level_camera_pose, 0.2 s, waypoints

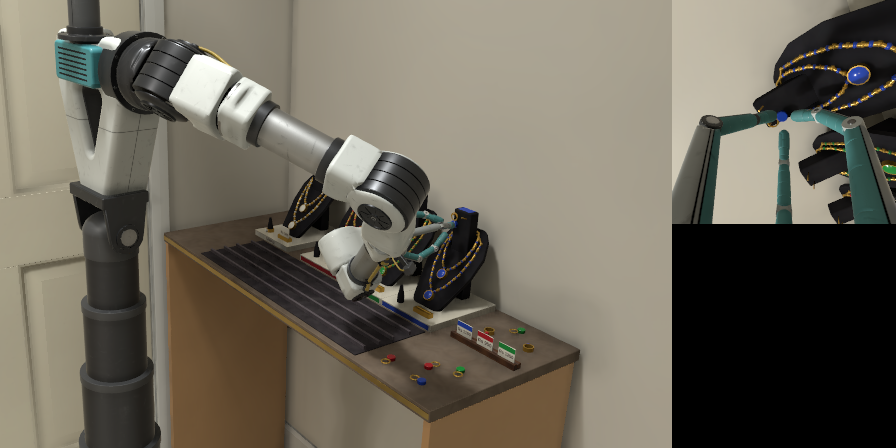R 259 538 1596, 77 3 64, -56 50 66, 22, tips 0 -17 200, 15 9 199, -15 9 200. Base. Camera 722, 1 32 95, 100 -4 0
R565635649577503564444550566022t500500500i500500500m500500500 B500500500

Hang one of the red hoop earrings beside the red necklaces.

R559637641575523562435538565026t500498500i502501500m498501500
